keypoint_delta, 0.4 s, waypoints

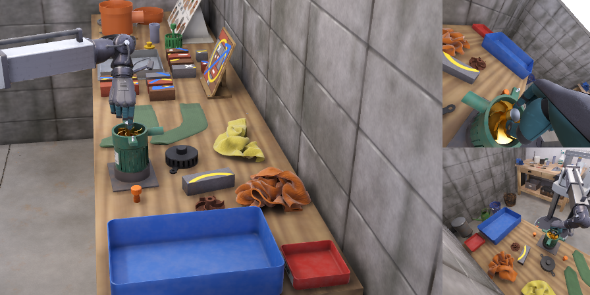R -267 806 1708, -1 100 0, 13 0 -99, 7, tips 15 27 122, 15 66 123, 7 32 71, -8 28 65, -17 31 57. Base. Camera 990, 1 46 89, 100 -1 0

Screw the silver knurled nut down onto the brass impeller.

R498500501476500491526500504t500495499i499506500m500503513r500501506l500501509 B500500500
